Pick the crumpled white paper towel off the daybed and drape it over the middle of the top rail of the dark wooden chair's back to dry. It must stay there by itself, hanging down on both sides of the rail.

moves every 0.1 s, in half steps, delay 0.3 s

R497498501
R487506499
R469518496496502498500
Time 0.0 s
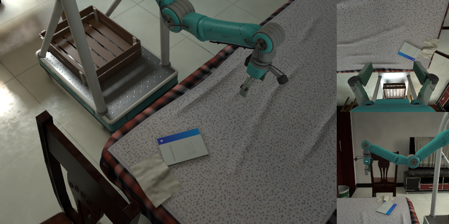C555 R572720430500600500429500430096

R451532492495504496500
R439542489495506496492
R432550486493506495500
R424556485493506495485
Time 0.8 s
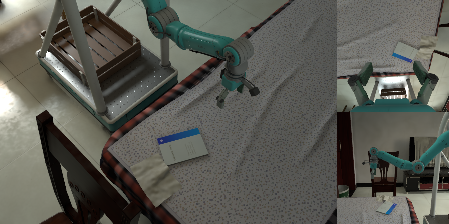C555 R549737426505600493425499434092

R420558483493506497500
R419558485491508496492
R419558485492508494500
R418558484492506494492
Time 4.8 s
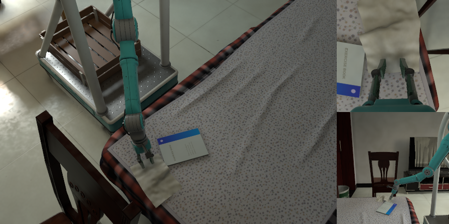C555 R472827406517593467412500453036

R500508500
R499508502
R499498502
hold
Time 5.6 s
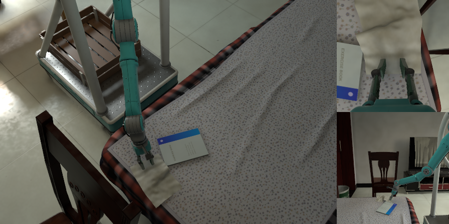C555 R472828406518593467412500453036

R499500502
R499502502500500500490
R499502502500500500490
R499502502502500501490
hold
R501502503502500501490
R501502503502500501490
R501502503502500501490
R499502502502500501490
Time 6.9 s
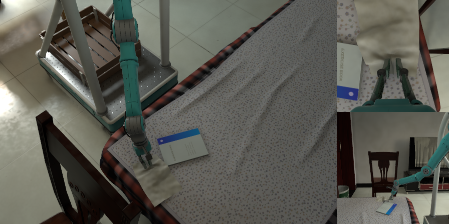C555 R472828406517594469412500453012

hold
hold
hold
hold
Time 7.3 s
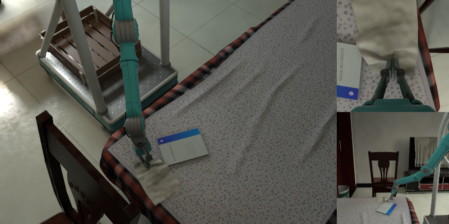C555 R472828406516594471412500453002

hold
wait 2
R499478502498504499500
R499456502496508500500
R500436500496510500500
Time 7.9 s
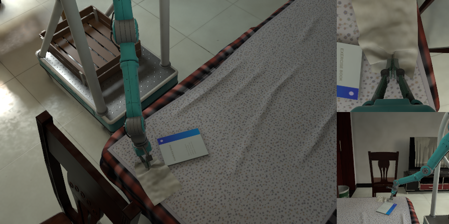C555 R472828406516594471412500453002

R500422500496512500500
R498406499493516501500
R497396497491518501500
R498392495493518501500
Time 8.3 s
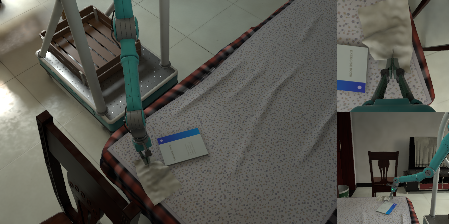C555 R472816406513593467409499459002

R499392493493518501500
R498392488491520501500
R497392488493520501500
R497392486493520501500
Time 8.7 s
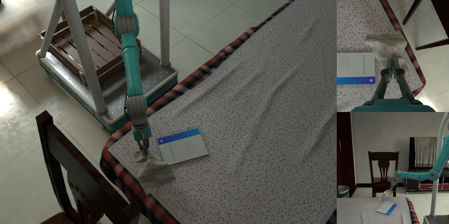C555 R471792405507591460404495472002

R498392484491520501500
R497392481491520501500
R497392481493520501500
R496392479492520503500
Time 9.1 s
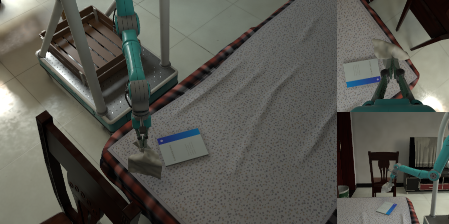C555 R471769402500588453401494487002

R497392477490522502500
R497394477491522501500
R496394479493520501500
R496394479493520501500
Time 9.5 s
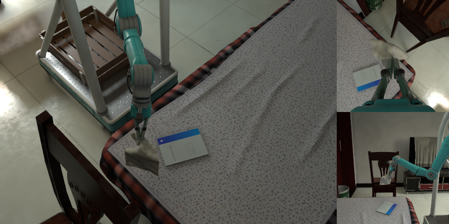C555 R470745397491585448400492504002

R498394480491520501500
R498394480490520502500
R496394479492520503500
R496394479493520501500
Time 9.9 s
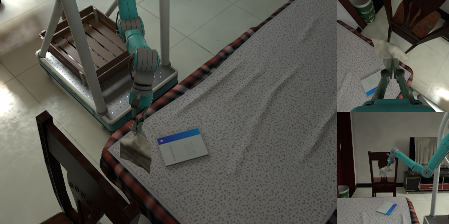C555 R470722392483582445402493519002

R495394481491520501500
R495392481491520501500
R498392480492520503500
R498394480492522503500
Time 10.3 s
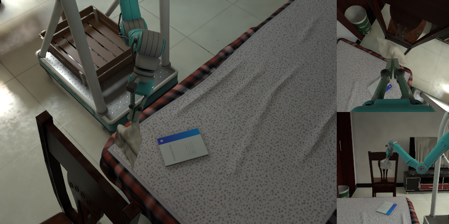C555 R469699387474578443406493534002

R497396481491522501500
R495394481491520501500
R495394481490520502500
R497394481490520502500
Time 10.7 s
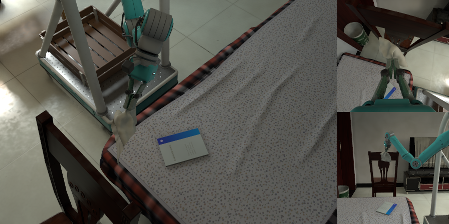C555 R468676382464574443413495550002

R497396481493518501500
R496402483493518501500
R497412486491516501500
R498428488493514501500
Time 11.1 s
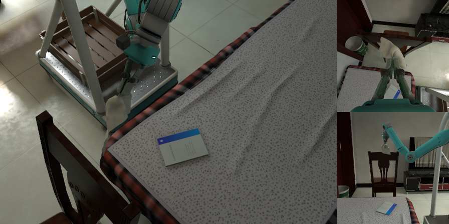C555 R468653378454570445422497562002

R497444492496510500500
R497468497
hold
R499498502499500502500
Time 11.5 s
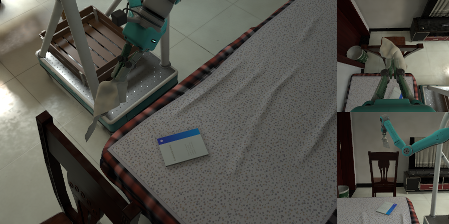C555 R467637374448567447429500570002

hold
hold
hold
hold
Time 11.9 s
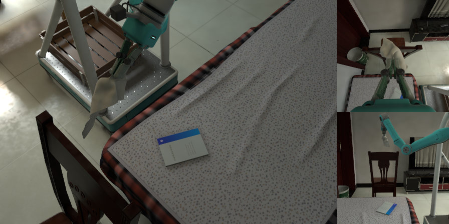C555 R467636374448567447429500570002

R498496504
hold
R498498504
R498498504
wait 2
R482496486
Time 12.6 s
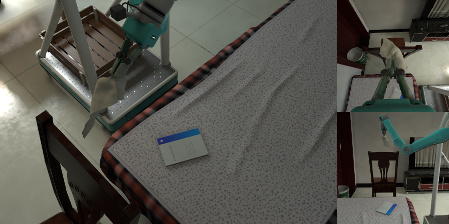C555 R467636374448567447429500570002

R465496465
R451498451501500498500
R444498443
R434498435499500497500
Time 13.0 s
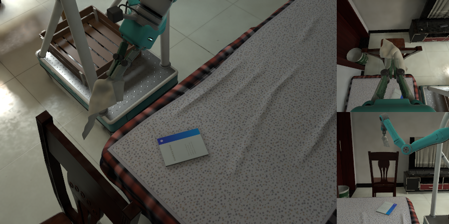C555 R463636370447567448429500571002

R430496429499500497500
R429496426
R429498426501498498500
R429500426
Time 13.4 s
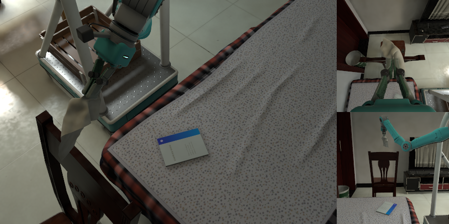C555 R449636356448568449430500571002

R431504431499498497500
R445530446502498496500
R465558465505498493500
R488576486505498493500
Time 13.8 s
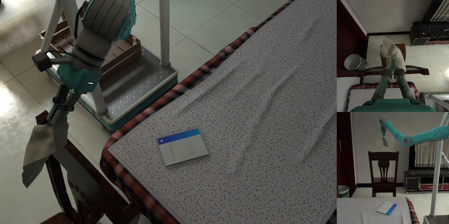C555 R434637339449570450430500571002

R504584506506500492500
R514586517508500492500
R517580520508500492500
R524578525508500492500
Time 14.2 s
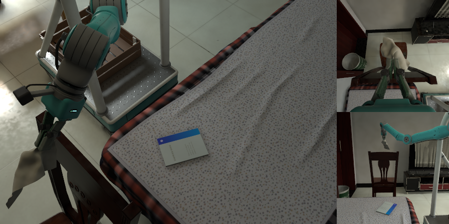C555 R430653334453574453430501571002

R527574529508500492500
R531562533
R535548539503500497500
R540536543503500497500
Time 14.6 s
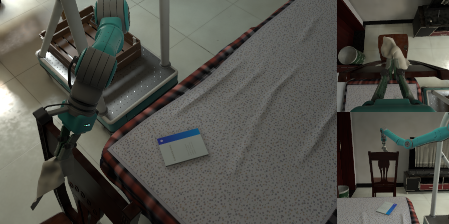C555 R434671339457579457429500571002

R542528544
R538526543497500503500
R533528536493500506500
R525530528492502509500
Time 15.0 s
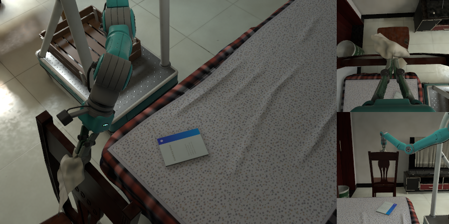C555 R443681348459581458429501571002

R517530520488502512500
R513526514489500510500
R509520510492500509500
R505510509
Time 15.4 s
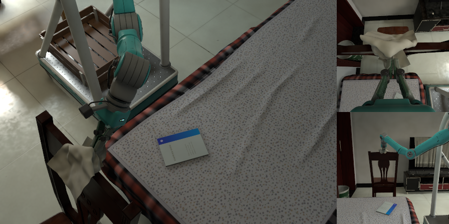C555 R449688354453575453429501571002

hold
R499496502
hold
hold
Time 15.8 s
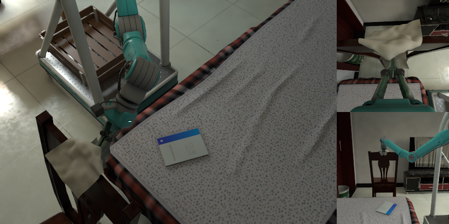C555 R451691355450571450429500571002

hold
hold
hold
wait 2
R494498498
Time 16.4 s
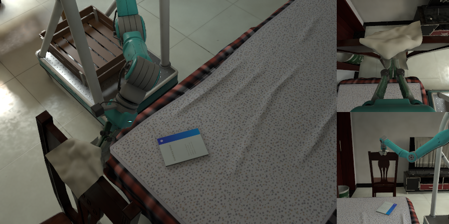C555 R451691355450571450429500571002

R488500493
R487502490
R491502492498500499540
R494498498498500499540
R497496501500500500540
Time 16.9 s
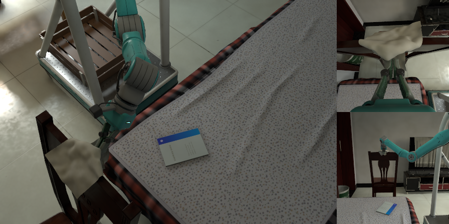C555 R449691354450571450429500571002

R499496502500500500540
R501498503500500500540
R501498503500500500530
hold
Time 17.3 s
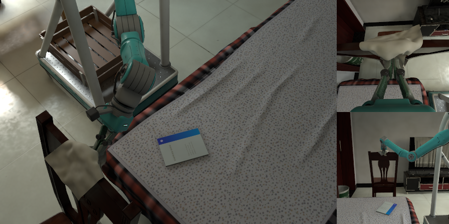C555 R448692353450571450429500571012

hold
R500496504
R510492513
R520490524
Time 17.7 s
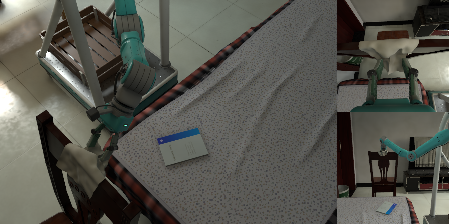C555 R448692353450571450429500571050

R531484535
R540482543
R550480552
R555476559
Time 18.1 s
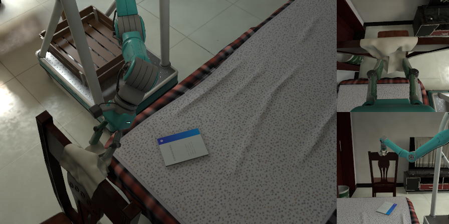C555 R452691356451571450429501571050

R554476558
R548480551
R538482543
R530486532
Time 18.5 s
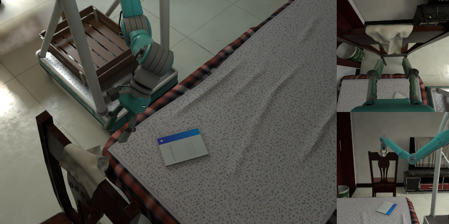C555 R463686368451571450429501570050

R516492518
hold
hold
R499496502
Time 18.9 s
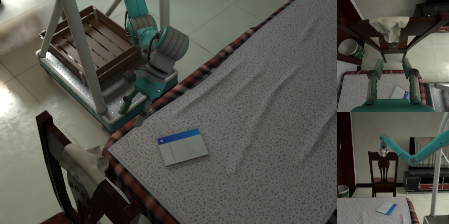C555 R471683376451571450429501571050

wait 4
R498498504
hold
hold
hold
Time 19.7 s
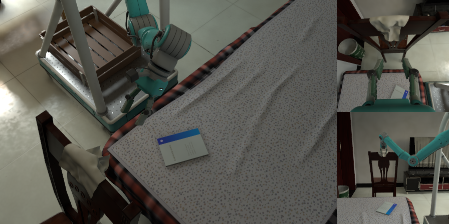C555 R471683376450571450429500571050

hold
hold
hold
hold
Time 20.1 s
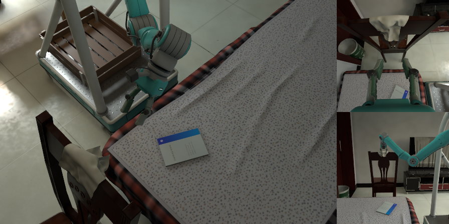C555 R471683376450571450429500571050

hold
hold
hold
hold
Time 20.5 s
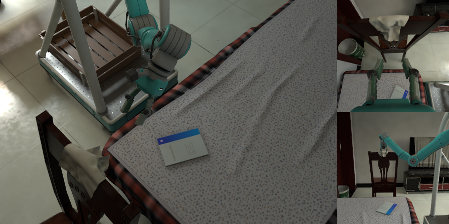C555 R471683376450571450429500571050

done
